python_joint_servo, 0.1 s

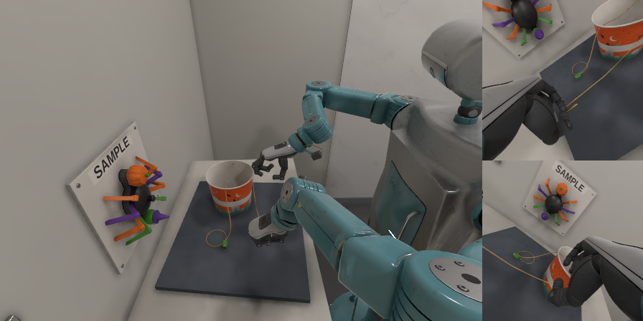R joints 99 43 -94 131 38 -81 96, 488 -107 202, 25 13 -96, 97 -1 26, 18, tips 17 24 106, 17 70 107, 7 44 74. L joints 116 39 -114 116 74 -60 88, 471 112 155, -20 -18 -96, -98 0 21, 0, tips 18 -38 106, 20 -51 108, 6 -45 64. Torso joints 325. Base. Camera 462 533 686, 14 -83 -54, -99 -12 -7
right.servo_j([1.734, 0.745, -1.641, 2.289, 0.663, -1.416, 1.680])
right.gripper.move(0.018)
right.move_thumb(0.017, 0.024, 0.106)
right.move_index(0.017, 0.070, 0.107)
right.move_middle(0.007, 0.044, 0.074)
left.servo_j([2.027, 0.674, -1.992, 2.023, 1.294, -1.039, 1.528])
left.gripper.move(0.000)
left.move_thumb(0.018, -0.038, 0.106)
left.move_index(0.020, -0.051, 0.108)
left.move_middle(0.006, -0.045, 0.064)
torso.move(0.325)
base.move(0.000, 0.000, 0.000)

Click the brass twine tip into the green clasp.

right.servo_j([1.736, 0.643, -1.630, 2.171, 0.715, -1.425, 1.653])
right.gripper.move(0.017)
right.move_thumb(0.017, 0.024, 0.107)
right.move_middle(0.007, 0.044, 0.073)
left.servo_j([2.009, 0.690, -2.002, 2.016, 1.276, -1.023, 1.514])
left.move_thumb(0.018, -0.041, 0.105)
left.move_index(0.020, -0.047, 0.105)
